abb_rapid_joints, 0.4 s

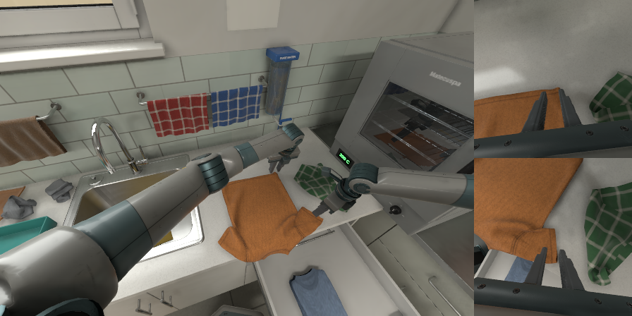R joints 81 53 -110 114 68 -56 21, 544 -261 966, 14 15 -98, 72 -69 -1, 27. L joints 63 -10 -67 47 39 -86 73, 740 -89 966, 22 9 -97, 36 -93 0, 27. Torso joints 901. Base. Head 8 45. Camera 138 8 1628, 70 10 -71, 14 -99 0
T_ROB_R: MoveAbsJ [81.0,53.1,-110.5,113.9,68.2,-56.1,21.1], vmax, fine, tool0;
T_ROB_R: g_MoveTo 27.1;
T_ROB_L: MoveAbsJ [63.0,-9.7,-66.8,47.4,38.7,-86.2,73.1], vmax, fine, tool0;
T_ROB_L: g_MoveTo 27.0;
Set_torso [901.0];
Set_base [0.0,0.0,0.0];
Set_head [8.0,44.9];

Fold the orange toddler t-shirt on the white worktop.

T_ROB_R: MoveAbsJ [78.7,52.5,-110.9,112.1,65.7,-54.5,21.3], vmax, fine, tool0;
T_ROB_L: MoveAbsJ [62.4,-12.4,-67.1,41.2,37.9,-82.4,71.5], vmax, fine, tool0;
Set_base [0.1,0.0,0.0];
